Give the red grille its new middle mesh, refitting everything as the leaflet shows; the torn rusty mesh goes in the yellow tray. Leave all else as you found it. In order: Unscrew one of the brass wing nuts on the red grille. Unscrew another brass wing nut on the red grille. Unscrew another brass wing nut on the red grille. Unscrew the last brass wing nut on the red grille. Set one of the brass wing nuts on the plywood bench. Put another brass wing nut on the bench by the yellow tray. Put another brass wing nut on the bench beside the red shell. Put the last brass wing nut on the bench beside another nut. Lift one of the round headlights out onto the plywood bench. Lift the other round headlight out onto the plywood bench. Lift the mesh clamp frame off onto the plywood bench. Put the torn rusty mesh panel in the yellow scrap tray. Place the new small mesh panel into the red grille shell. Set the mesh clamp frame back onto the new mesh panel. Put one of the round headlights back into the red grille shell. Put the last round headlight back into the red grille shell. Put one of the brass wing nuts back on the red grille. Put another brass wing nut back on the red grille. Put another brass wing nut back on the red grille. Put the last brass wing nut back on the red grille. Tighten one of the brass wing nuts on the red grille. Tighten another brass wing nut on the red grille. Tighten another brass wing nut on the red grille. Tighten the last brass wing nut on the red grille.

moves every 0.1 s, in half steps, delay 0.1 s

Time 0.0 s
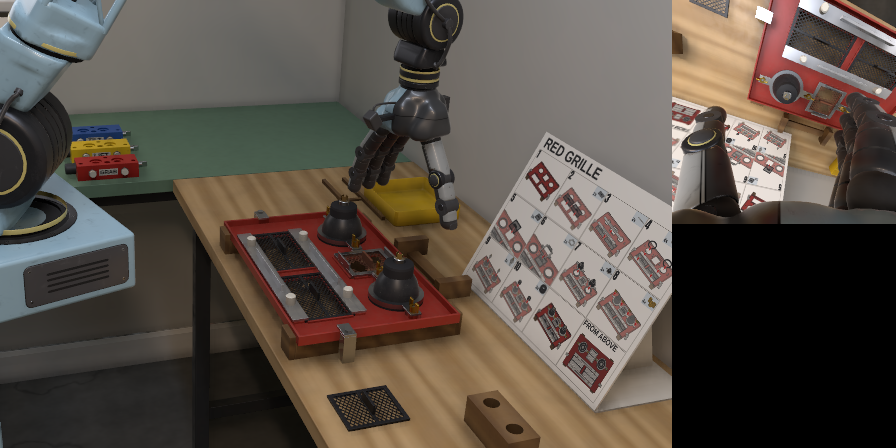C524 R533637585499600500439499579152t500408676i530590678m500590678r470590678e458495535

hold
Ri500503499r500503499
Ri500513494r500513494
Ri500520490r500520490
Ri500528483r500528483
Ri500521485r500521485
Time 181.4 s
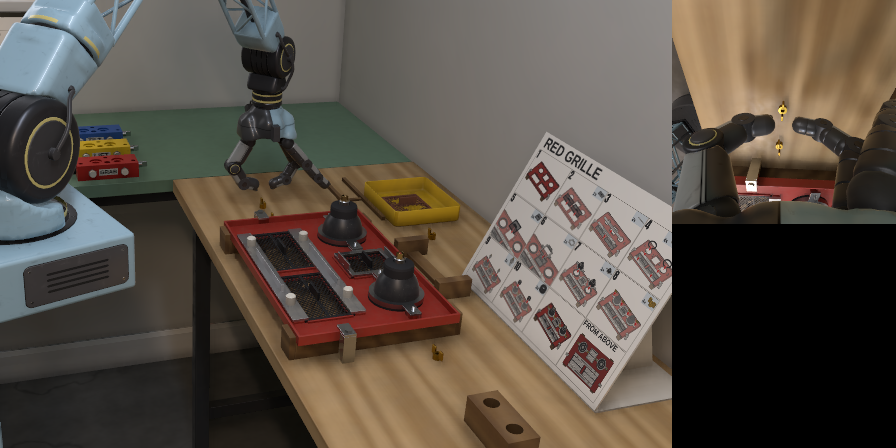C524 R472682693500600500593500537021t500477658i530623658m500521660r470622660e439528621

R501528494500508500500
R501532496
R500530500
R500524500
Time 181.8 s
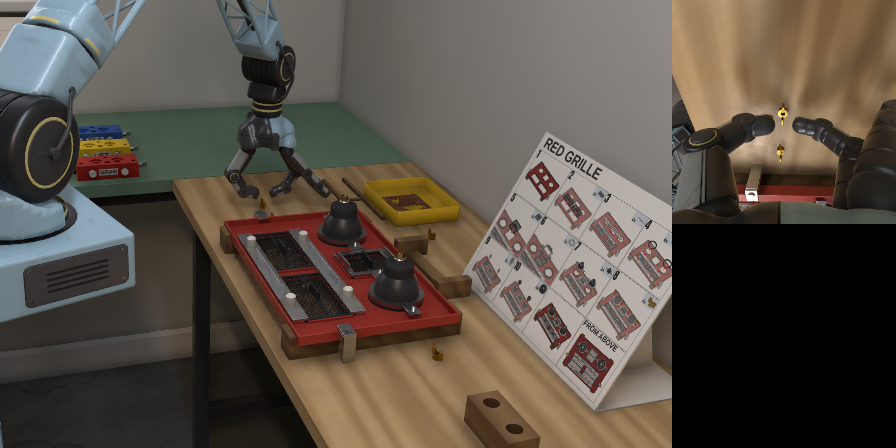C524 R472687693500600500594500534021t500477658i530623658m500521660r470622660e439530623

R498518500
hold
hold
Rt500501500m500499500r500503497
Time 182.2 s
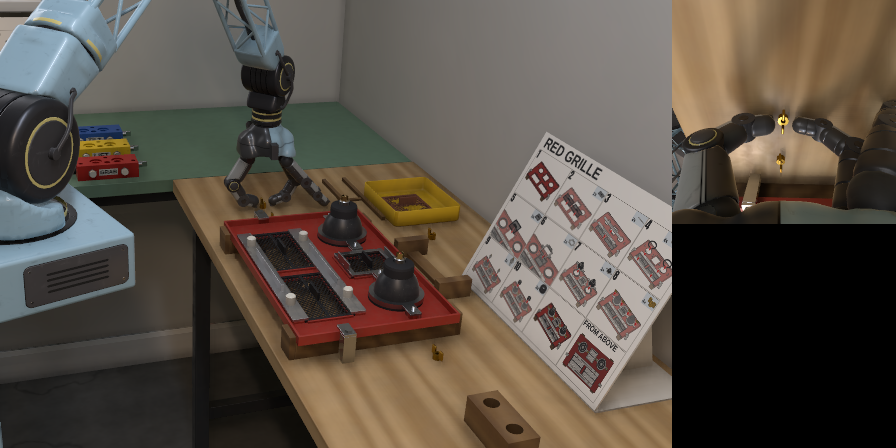C524 R472691693500600500594500534021t500477658i530623658m500521660r470622660e440533625

Rt500505500m500495500
hold
Rt500505500m500495500
Rt500504500m500495500
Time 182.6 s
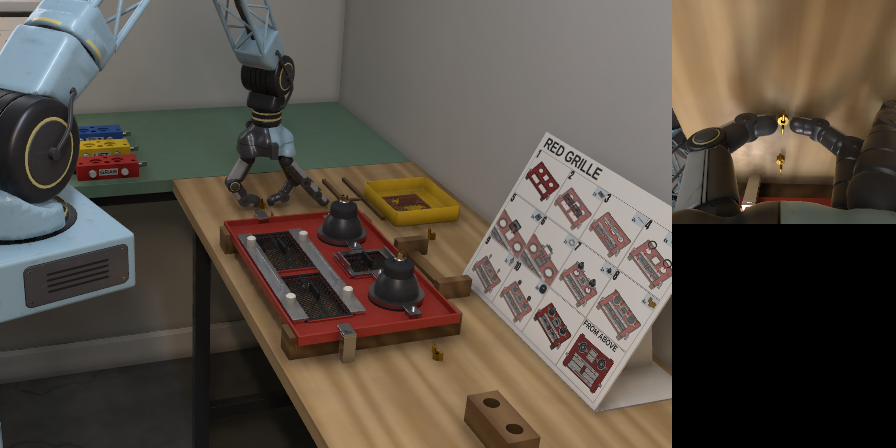C524 R472691693500600500594500534013t500481658i530623658m500517660r470621660e440533625

Rt500503500m500495500
Rt500503500m500495500
Rt500499499m500499499
Rt500501498i500499501m500497497r500502498
Ri500497503r500499501
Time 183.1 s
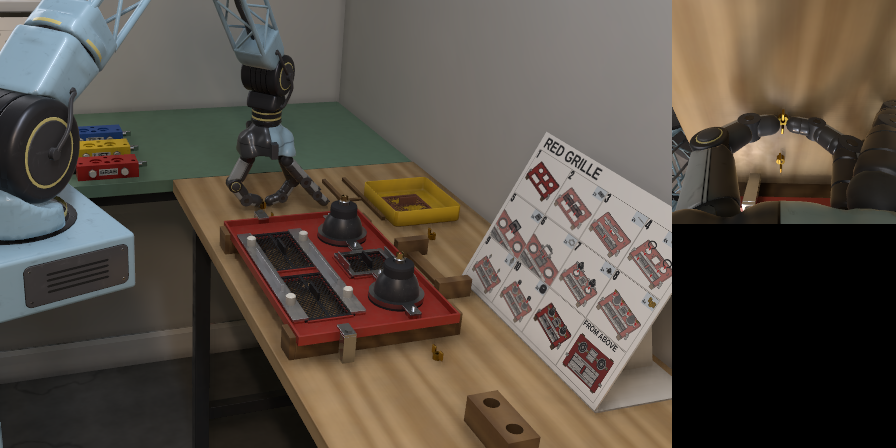C524 R472691693500600500594500534007t500483659i530623658m500513661r470621660e440533625

Rt500502499i500496504m500497499r500498501
Ri500496504r500498501
hold
Ri500498502r500494504
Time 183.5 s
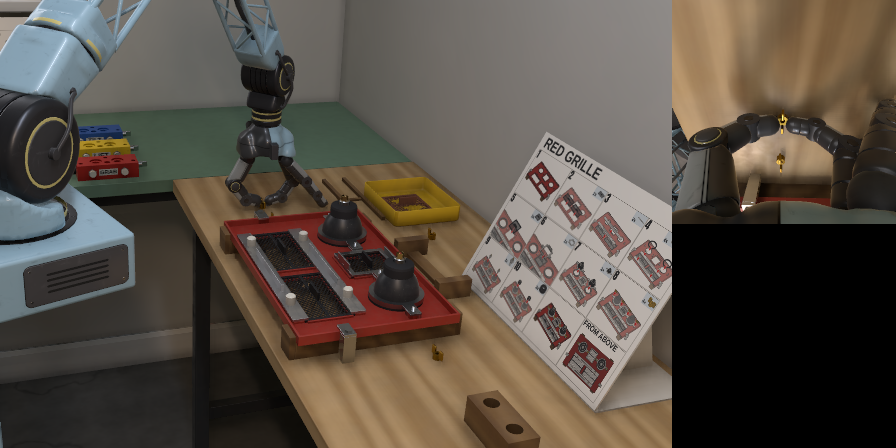C524 R472691693500600500594500534007t500482658i530619662m500512660r470618663e440533625

R500488500i500497502r500494505
R502472498
R516456483
R534448462i500497502r500499500
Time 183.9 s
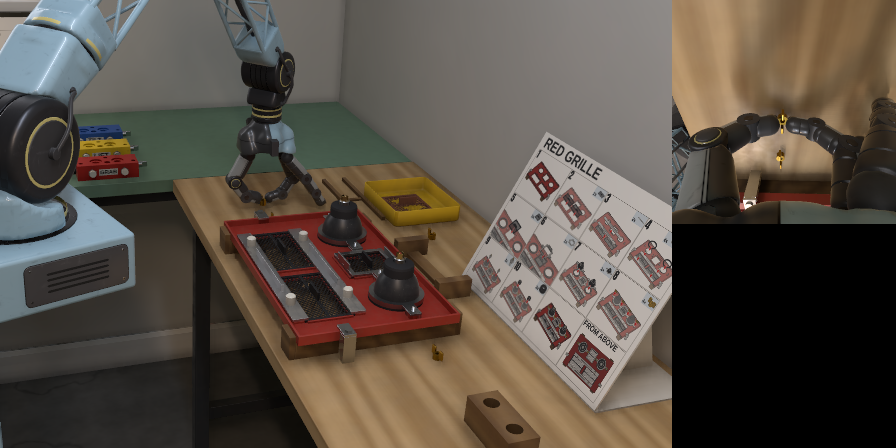C524 R472688693500600500594500534007t500482658i530615665m500512660r470613667e440531623

R554448443i500496502r500501499
R564452433
R570460426i500498501r500499500
R574468425498498500500
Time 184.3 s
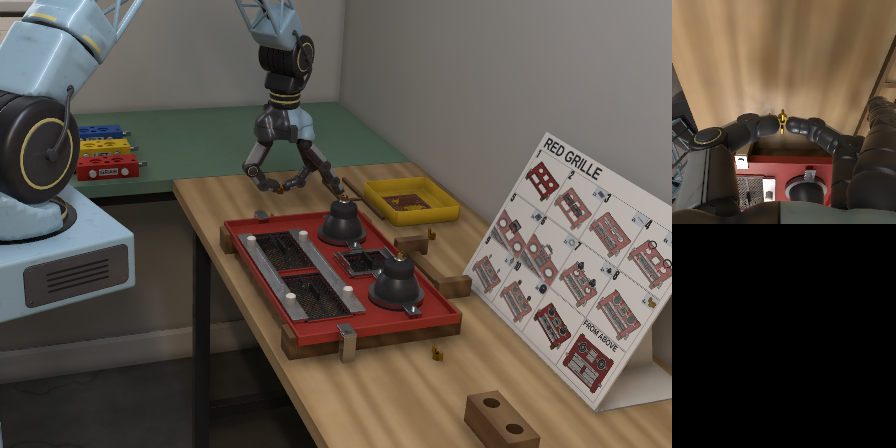C524 R483677682500600501594500534006t500482658i530611667m500512660r470612667e444522613

R574480423
R574492423
R562506437
R544516456
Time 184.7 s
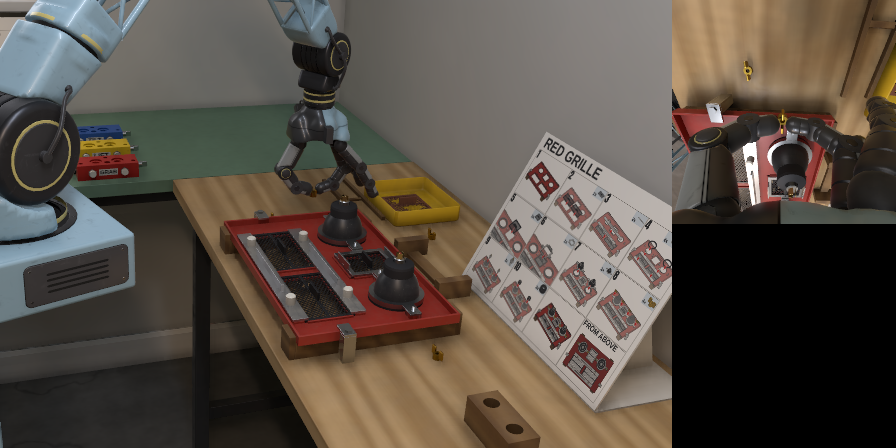C524 R500672666500600500594500535006t500482658i530610667m500512660r470610668e452517603

R523516476
hold
hold
hold
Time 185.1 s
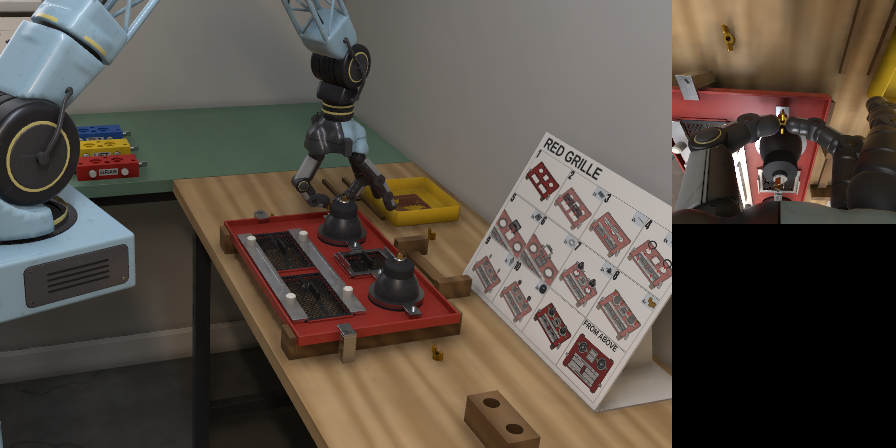C524 R506675660500600500594500535006t500482658i530610667m500512660r470610667e456519601

R500504500
R500508498
R500510498
R500510498
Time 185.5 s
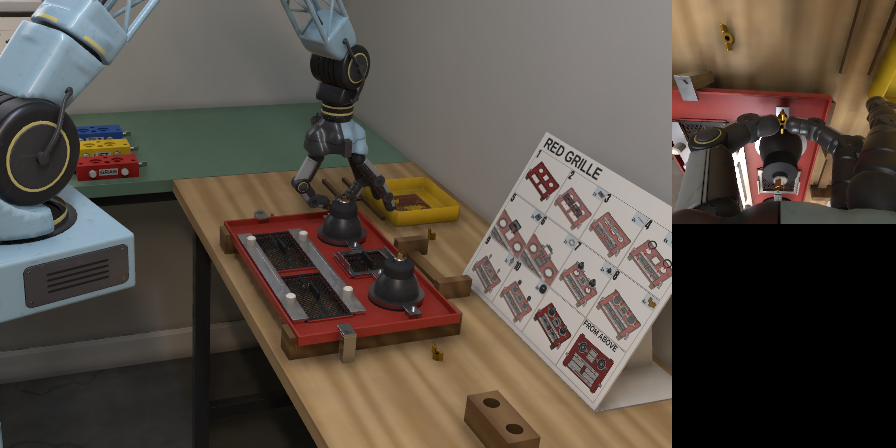C524 R506676660500600500594500535006t500482658i530610667m500512660r470610667e456519601

R498510498
R498508500
R500504500
R500502500
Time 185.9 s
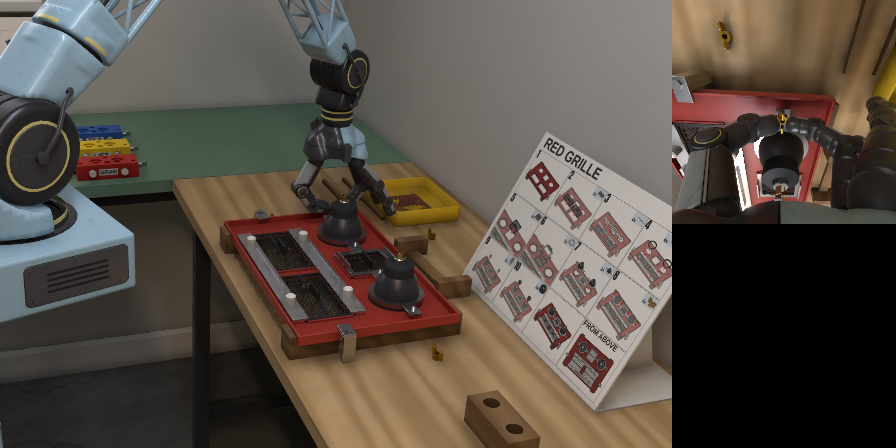C524 R506678659500600500594500535006t500482658i530610667m500512660r470610667e457520602

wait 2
Rm500498499
R500500500t500500501m500499500
Rt500499500m500501500
hold
Rt500498500m500502500
Rt500497500i500504497m500505500r500504497
Rt500494500i500509494m500507500r500509494
Rt500496500i500510493r500509493
Rt500498500i500509493r500508494
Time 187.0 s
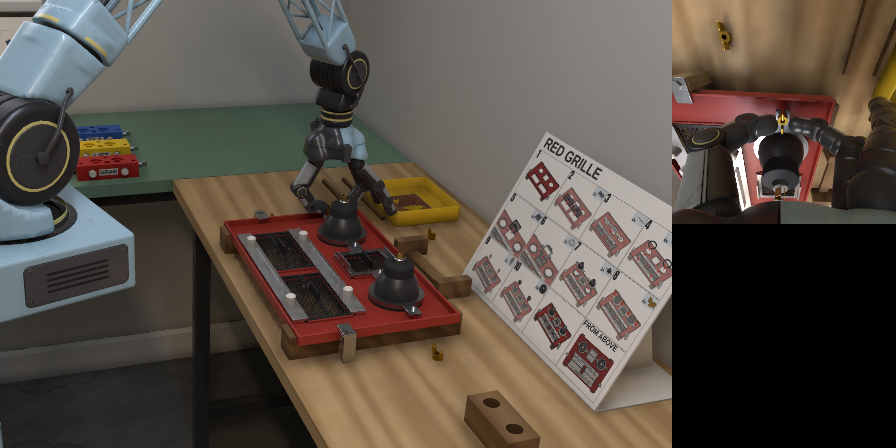C524 R506678659500600500594500535014t500479658i530614665m500517660r470614665e457520602

Ri500506495r500506495
hold
Rr500503498
Ri500501499
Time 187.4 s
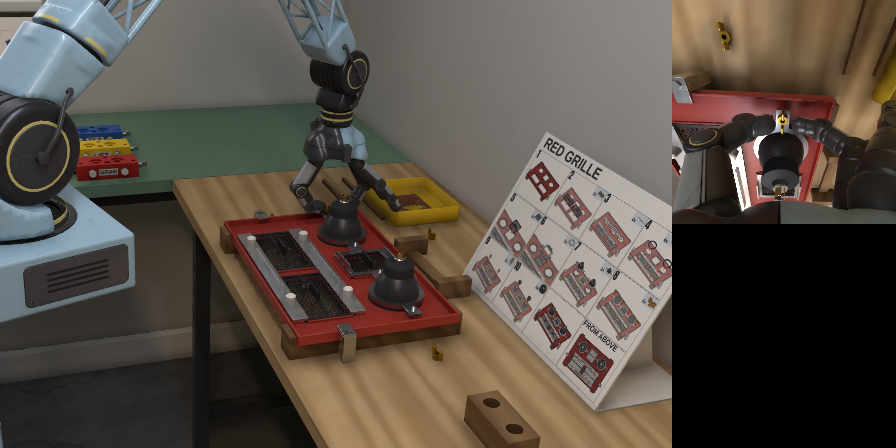C524 R506678659500600500594500535019t500477658i530624658m500520660r470623658e457520602

hold
R498488500
R496468501
R482460511500498500500
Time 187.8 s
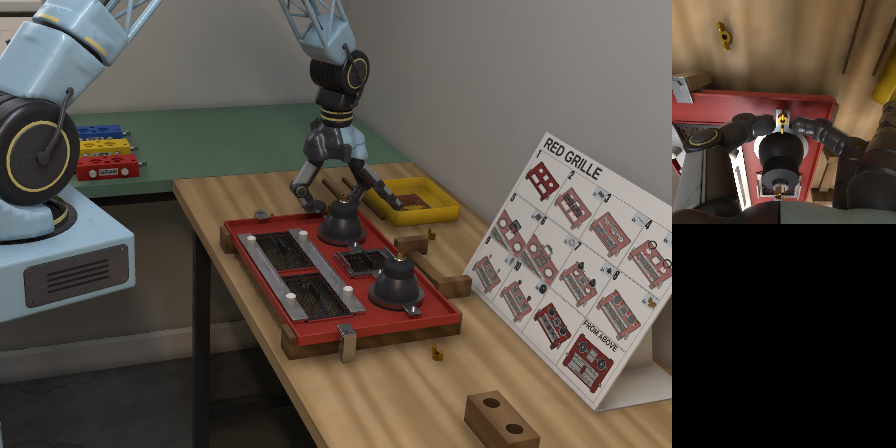C524 R506677660500600500594500535020t500477658i530624657m500520660r470625657e456520602

R456470526500496500500
R437490538500494500500
R426510544500494500500
R426526544500494500500
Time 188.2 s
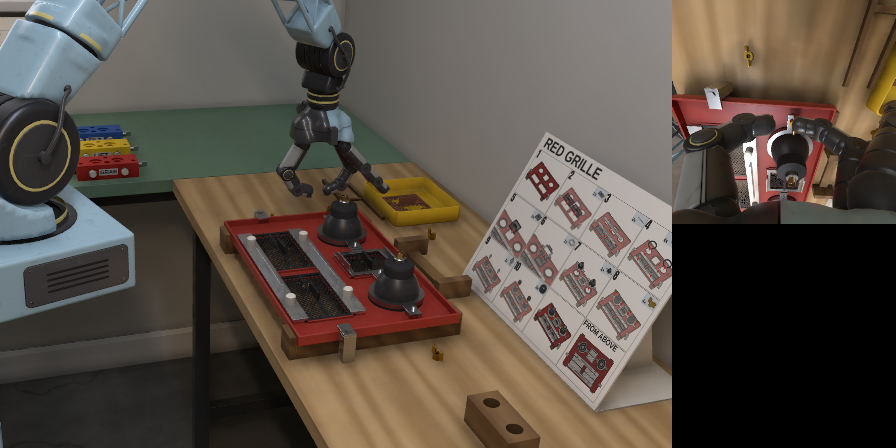C524 R497671664500600500593500537020t500477658i530625657m500520660r470625657e450516602

R431540541500494500500
R442542533500494500500
R456536524500496500500
R473522515
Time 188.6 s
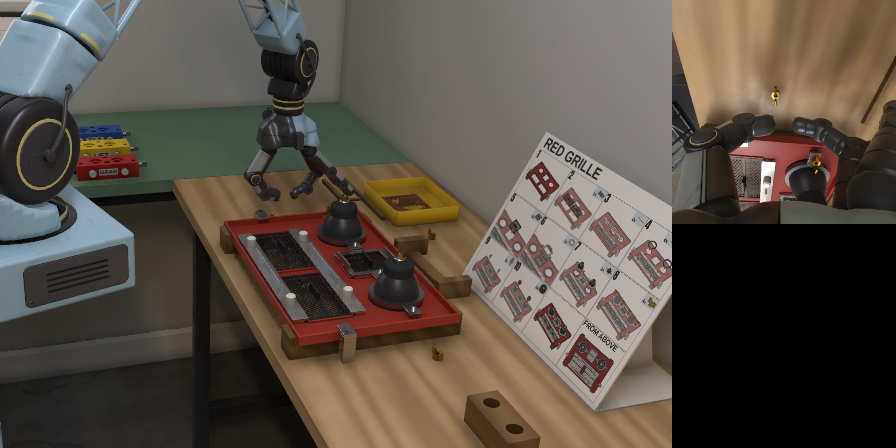C524 R482679673500600500591500541020t500477658i530624657m500520660r470625657e444519610

R489510506
hold
hold
R502516498500498502500
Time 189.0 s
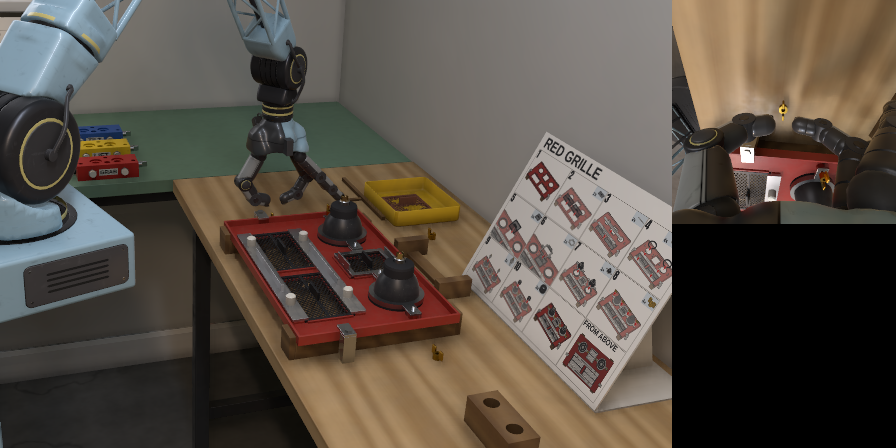C524 R479682674501600500591500542020t500477658i530624657m500520660r470625657e443521612

R502532498500496502500
R502534498
R500526498
R500520500
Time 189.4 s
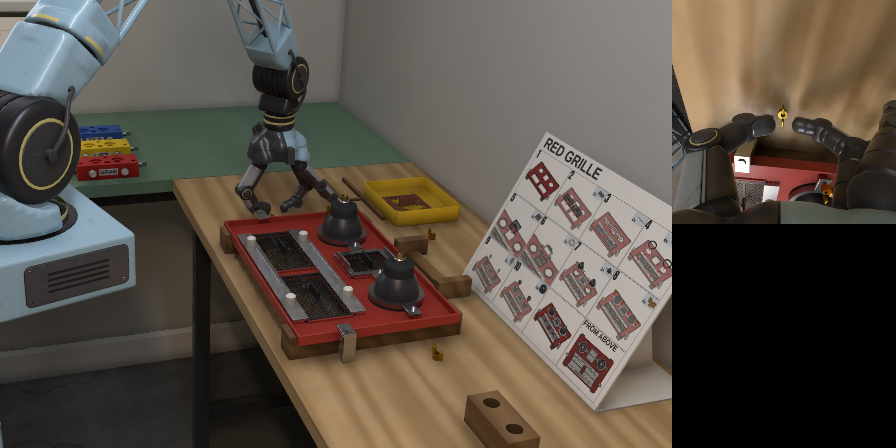C524 R479687674500600499590501544020t500477658i530625657m500520660r470625657e445524614

R502516500
R500510500
hold
hold
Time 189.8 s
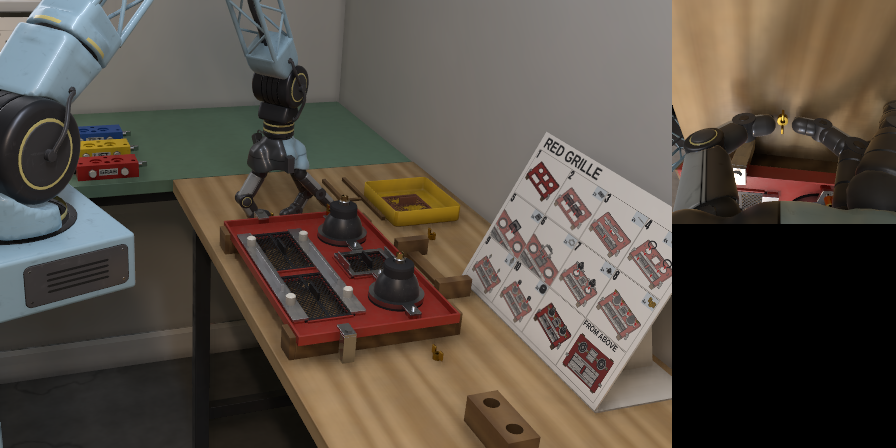C524 R479691674500600500590501544020t500477658i530625657m500520660r470625657e446526616

Rt500502500m500498500
Rt500505500m500495500
Rt500505500m500495500
Rt500504500m500495500
Rt500504500m500495500
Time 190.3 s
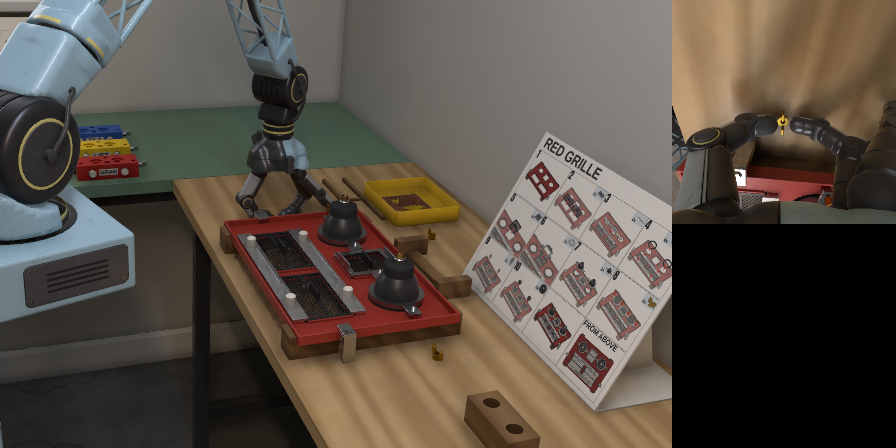C524 R479691674500600500590500544012t500481658i530625657m500517660r470625657e446526616

Rm500495500
Rt500499500m500494500
Rt500500499i500498501m500497498r500499501
Rt500501498i500494505m500497497r500496503
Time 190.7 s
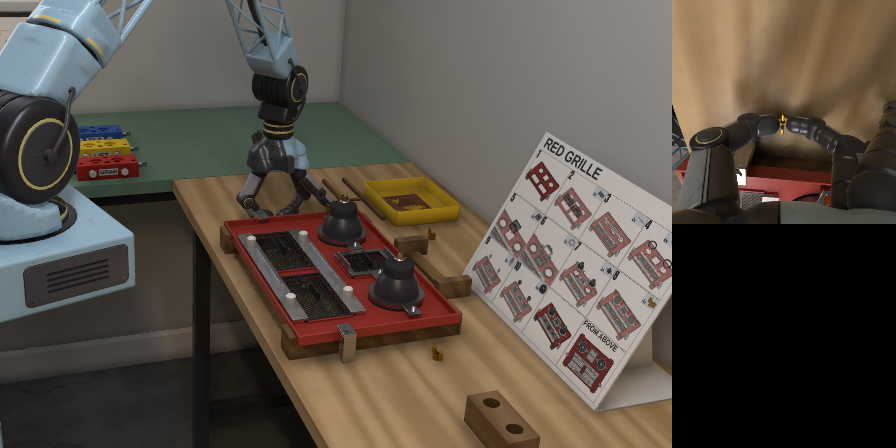C524 R479690674500600500590500544007t500482659i530624657m500512661r470624657e446526616

Rt500504498i500493505m500497497r500495504
Ri500495504m500497499r500495504
Ri500495504r500493506
Rt500503499r500493505
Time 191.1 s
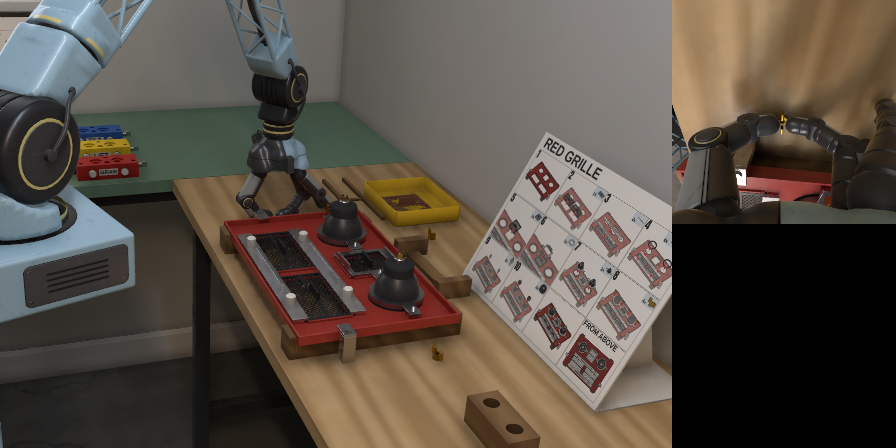C524 R479691674500600500590500544007t500482658i530617662m500512660r470619662e446526616

R500498500i500496503r500496503
R500486500i500495504
R500468498r500498501
R506444491
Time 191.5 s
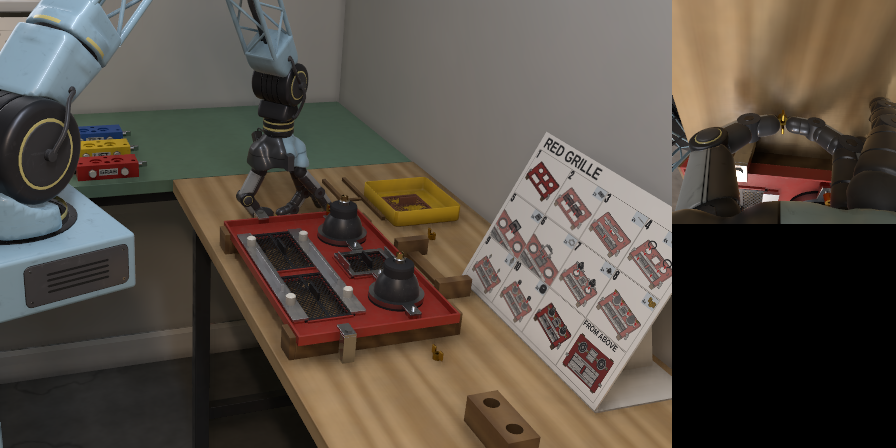C524 R479689674500600500590500544006t500483658i530613666m500512661r470614666e446525615

R516426481500502500500
R527418467
R536420454500502500500
R547434440500504500500
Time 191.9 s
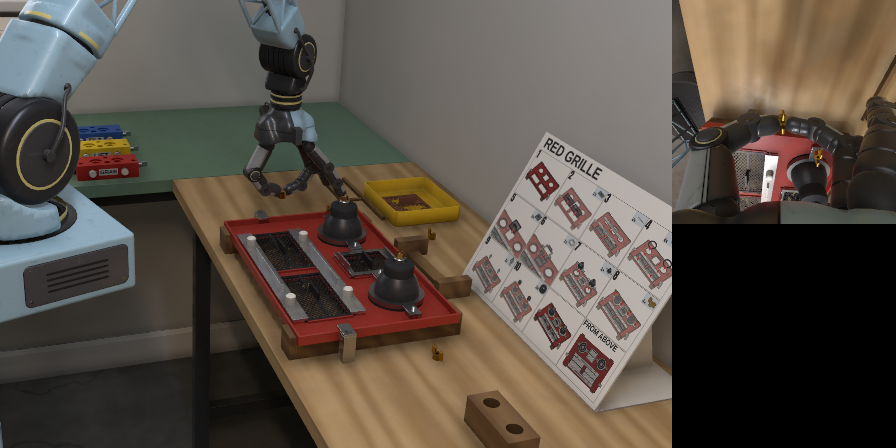C524 R483673669500600500590500543006t500483658i530611668m500512661r470611667e444516607

R557448430
R560456426498504502500
R560458424498506502500
R560468422500506500500
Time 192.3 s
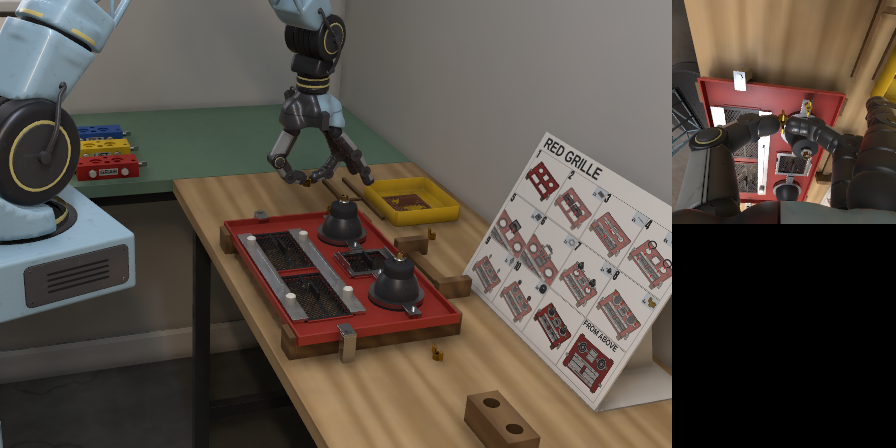C524 R496661654500600500592500540006t500483658i530611668m500512661r470611667e446507594

R563482421500504500500
R562500423498504500500e532496462
R560520426498504500500
R549552440500504500500
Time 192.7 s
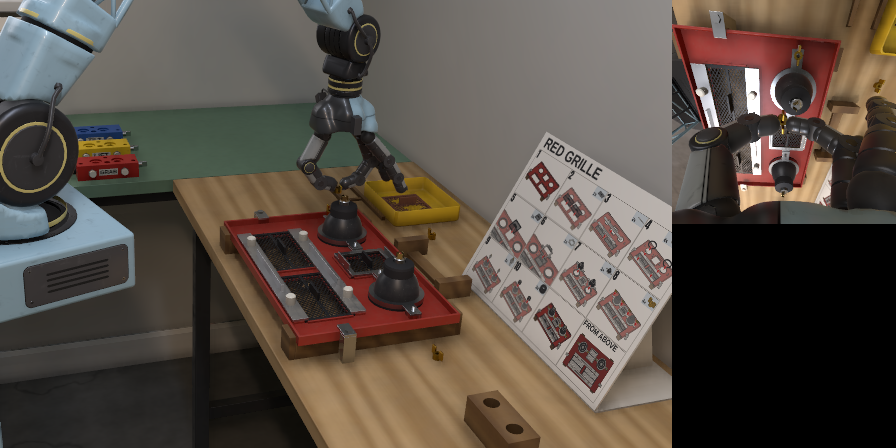C524 R510659638500600500593500537006t500483658i530611668m500512661r470611667e451504584

R533576458
R522572474498502500500
R514552482
R508526491
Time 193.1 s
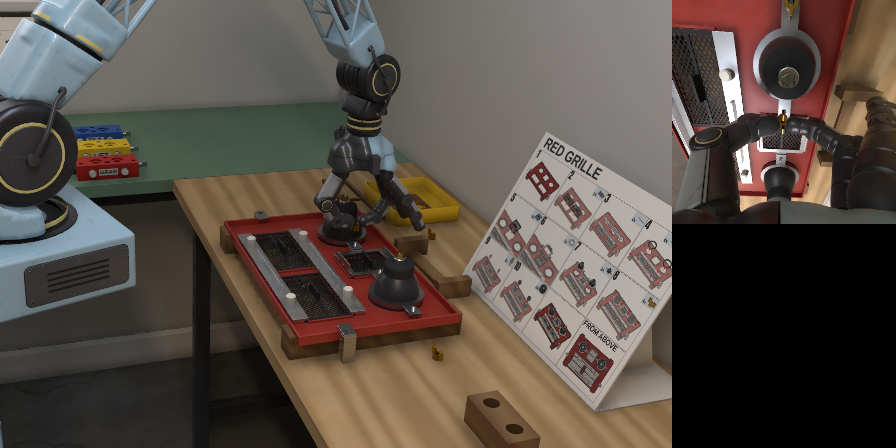C524 R517673630499600500594501535006t500483658i530611668m500512661r470611667e462511584

hold
hold
hold
R498504500
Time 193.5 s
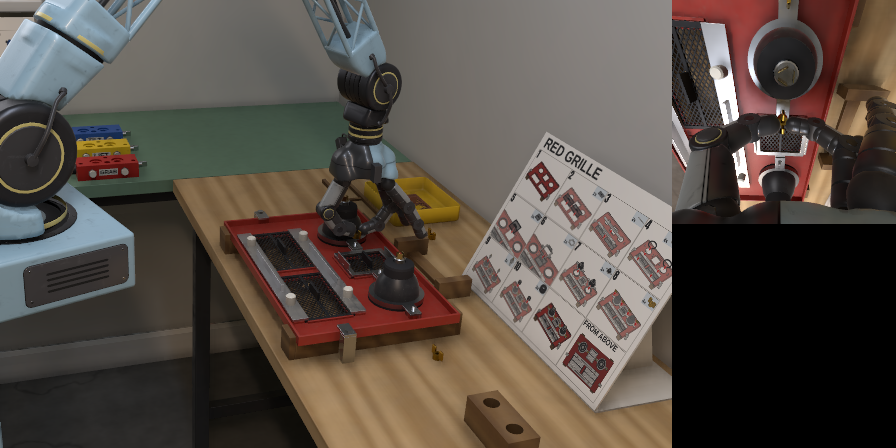C524 R518675629500600500594500535006t500483658i530611668m500512661r470611667e463513585

R498510500
R500510500
R500508500
R500508500
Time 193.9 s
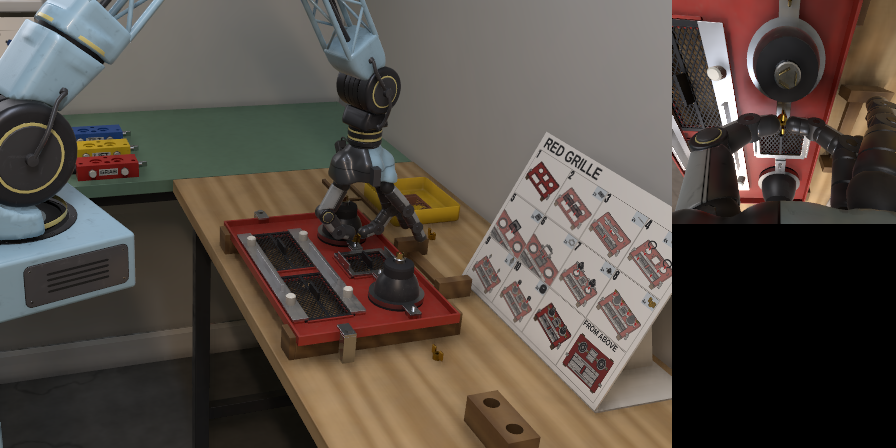C524 R517677629500600500594500535006t500483658i530611668m500512661r470611667e464513586

R500508500
R500506500
hold
hold
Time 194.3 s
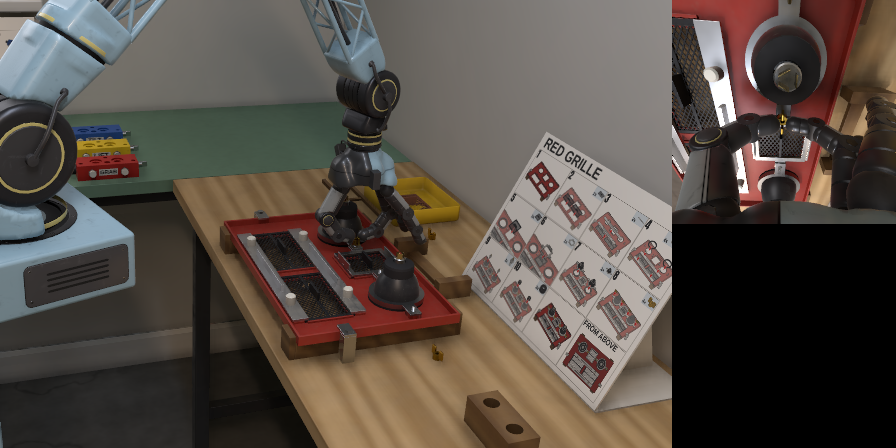C524 R517678629500600500594500535006t500483658i530611668m500512661r470611667e465514586

Rt500501499m500498499
Rt500499500m500499500
Rm500501500
Rt500499500
Rt500498500m500502500
Rt500498500m500502500
Rt500495500i500501499m500506500r500501499
Rt500495500i500507495m500507500r500507495
Rt500497500i500510492r500510493
Ri500510492r500510493
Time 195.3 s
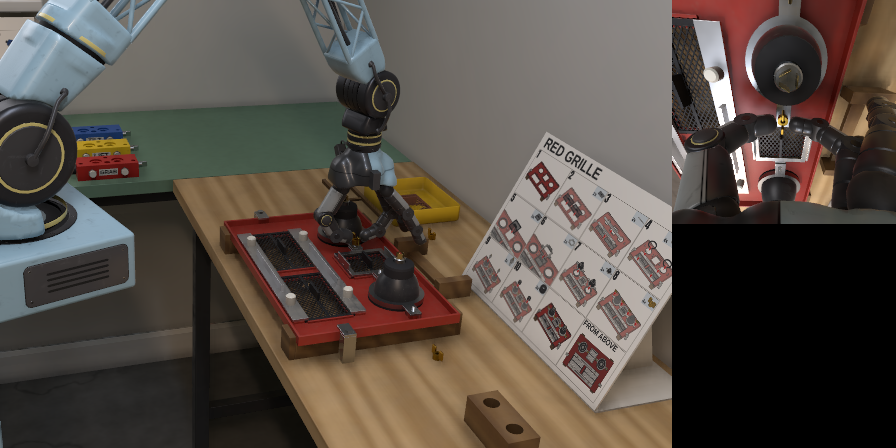C524 R517678629500600500594500535016t500478658i530612667m500518660r470613666e465514586

Ri500507494r500506495
Ri500505496r500503497
Rr500502498
Rr500505496
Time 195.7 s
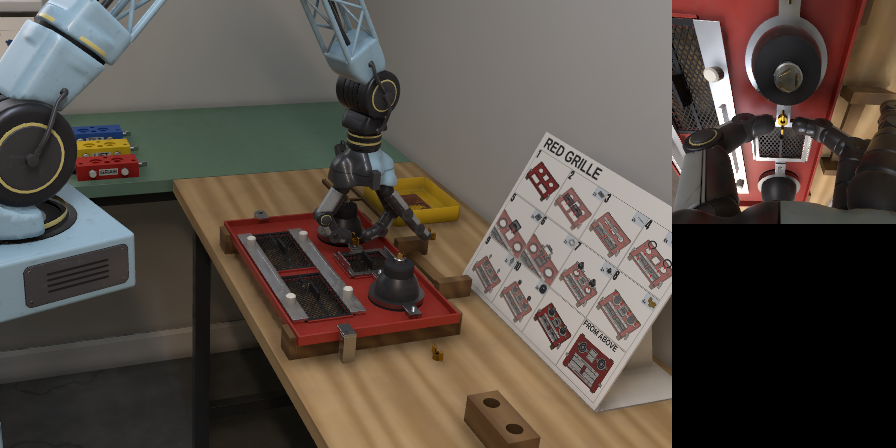C524 R517678629500600500594500535020t500477658i530623658m500521661r470621660e465514586

R502486500
R504464503r500503497
R516444513
R533438529
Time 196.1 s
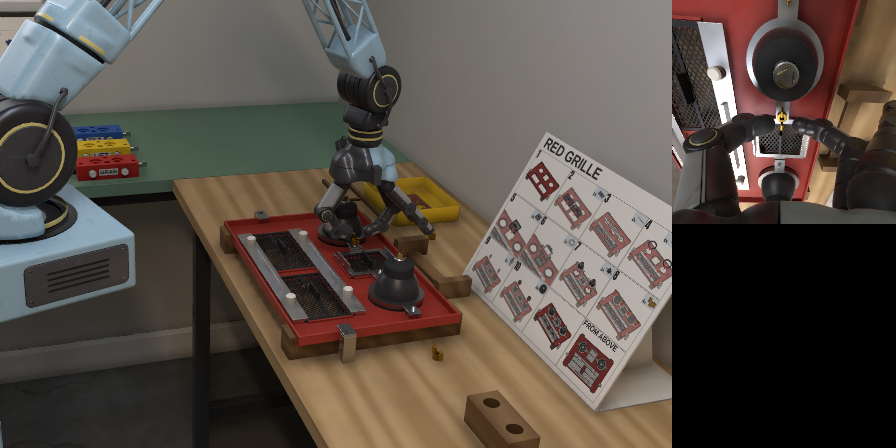C524 R518675629500600500594500535021t500477658i530624657m500521661r470625657e463512585

R552446545
R566462558
R573486564500498500500
R575512564
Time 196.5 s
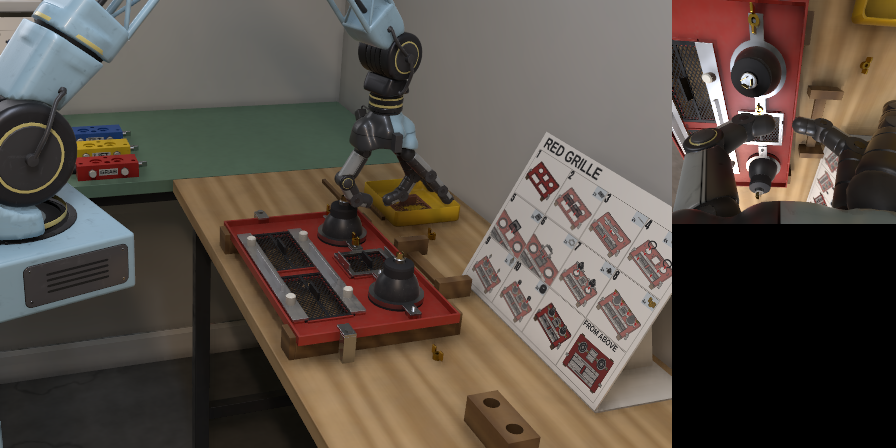C524 R528663638500600500594500535021t500477658i530624657m500521661r470625657e463513586

R571534561
R567548560
R567554560
R566556558502498498500
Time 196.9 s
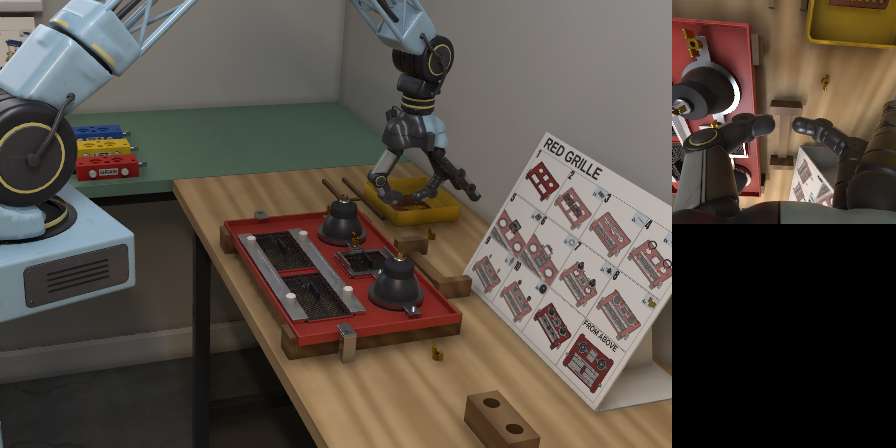C524 R543669653499600499593501536021t500477658i530624657m500521661r470625657e473528595

R558552548
R544544535
R526530522
R512514511
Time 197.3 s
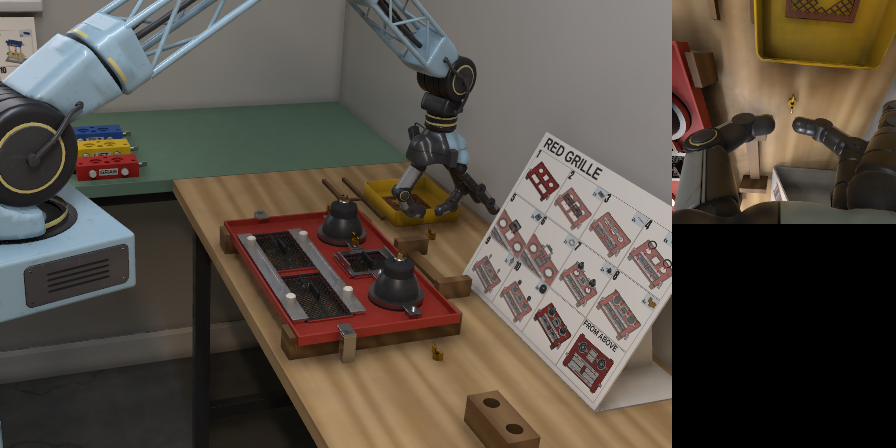C524 R555680664499600499593501537021t500477658i530624657m500521661r470625657e482545602

hold
hold
hold
R502516500500504498500
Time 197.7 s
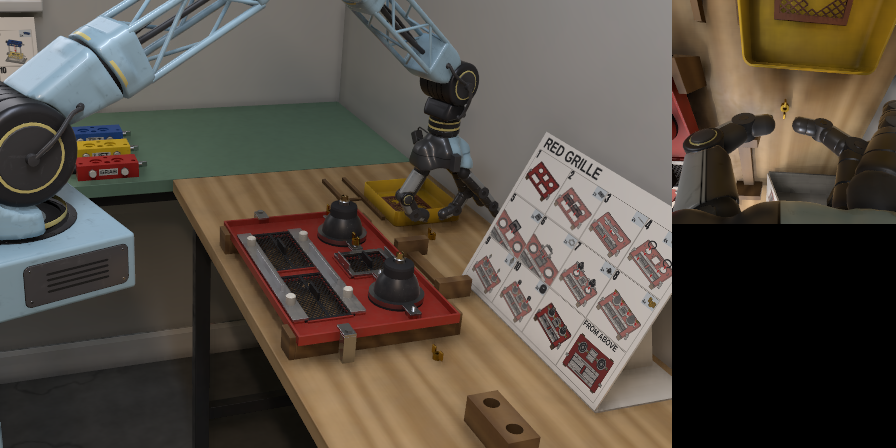C524 R556682665500600500593500537021t500477658i530624657m500521661r470625657e483547603

R504530503500506500500
R504534503500504500500
R502528500
R498522500
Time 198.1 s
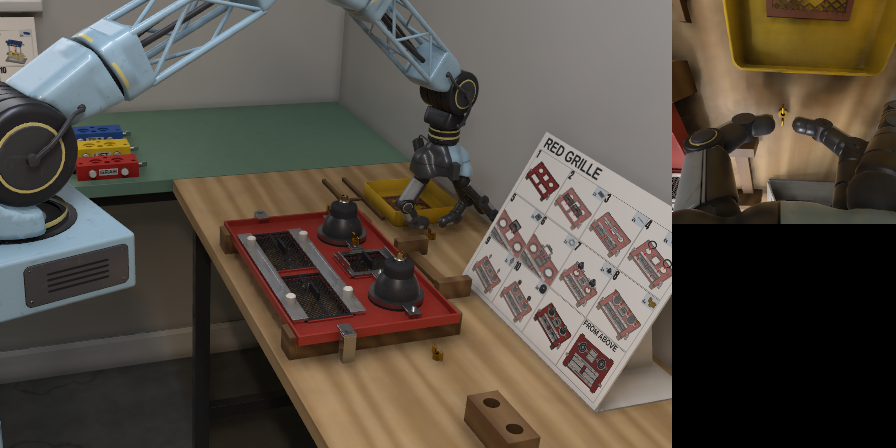C524 R557687666500600500594500534021t500477658i530624657m500521661r470625657e484551605

R500518500
R500512500
hold
hold
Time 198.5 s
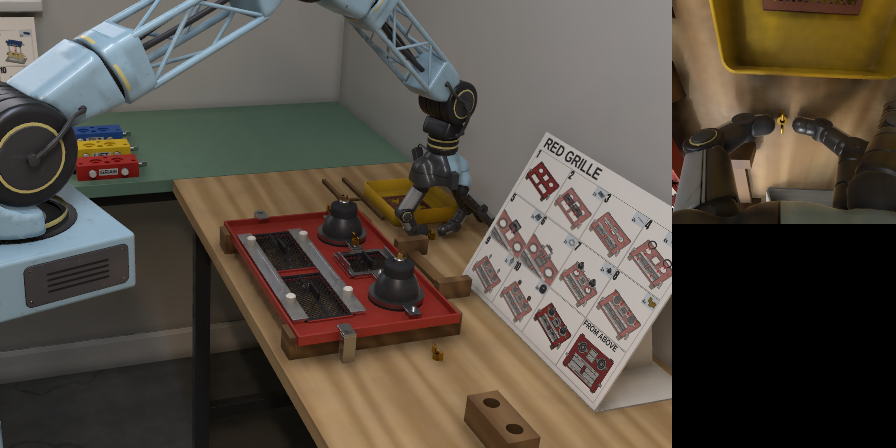C524 R557691666500600500594500534021t500477658i530624657m500521661r470625657e485553605

Rt500502500m500498500
Rt500505500m500494500
hold
Rt500505500m500494500
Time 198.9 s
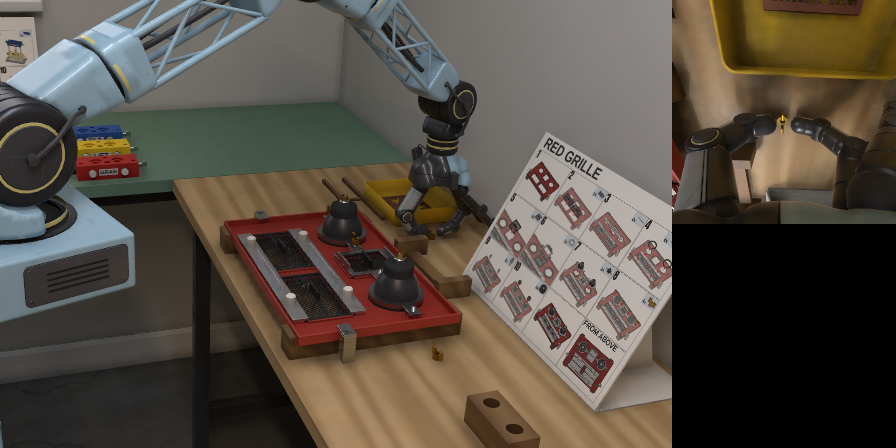C524 R557691666500600500594500534015t500479658i530624657m500517661r470625657e485553605

Rm500494499
Rt500504499m500494499
Rt500504500m500495500
Rt500501498i500498501m500497498r500498502
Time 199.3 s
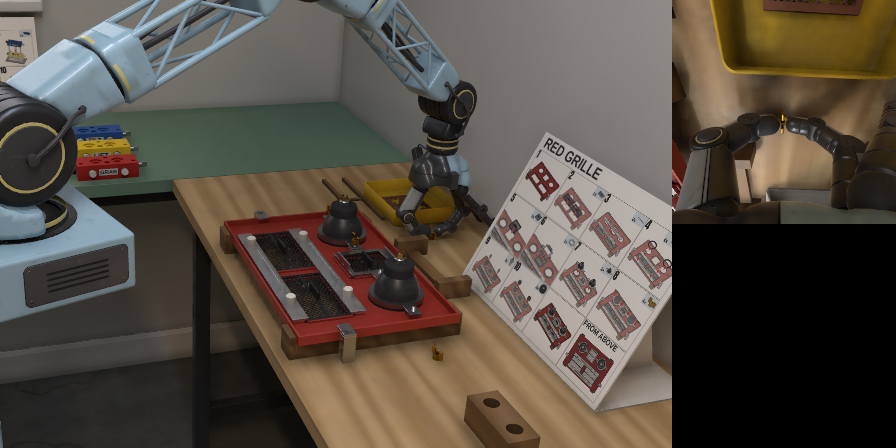C524 R557691666500600500594500534006t500483659i530624657m500512661r470625657e485553605

Ri500494505r500493506
Ri500493506r500493506
Rr500493506
Ri500493505r500494505
